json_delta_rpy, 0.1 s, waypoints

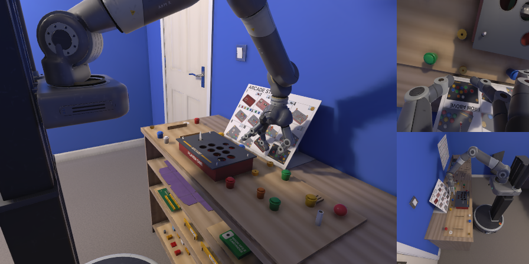R 681 -135 89, 0 0 -100, -10 99 0, 35, tips 0 -32 175, 30 121 161, 0 26 177, -30 124 157. Base. Camera -5 -688 477, 49 79 -36, 85 -53 1

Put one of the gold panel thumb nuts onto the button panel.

{"arm": {"position": {"x": -3.1, "y": 2.4, "z": -29.7}, "rotation": {"roll": -0.2, "pitch": 0.1, "yaw": -0.5}, "grip": 0.24, "thumb": {"thumb_x": 0.0, "thumb_y": 1.2, "thumb_z": -0.2}, "index": {"index_x": 0.0, "index_y": 5.3, "index_z": -4.2}, "middle": {"middle_x": 0.0, "middle_y": 2.2, "middle_z": 0.6}, "ring": {"ring_x": 0.0, "ring_y": 0.5, "ring_z": -0.3}}, "base": {"forward": 0.1, "left": 0.0, "turn_left": 0.0}}
